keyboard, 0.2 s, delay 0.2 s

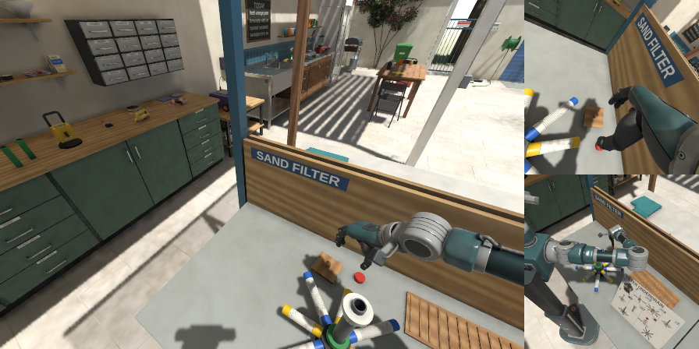R 255 540 332, -1 100 -1, -47 1 88, 68, tips 15 5 124, 24 88 125, 6 88 125, -10 40 66, -21 39 60. Base. Camera 768, 0 61 79, 100 0 0

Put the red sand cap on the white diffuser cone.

> d30 f43 w10 e14
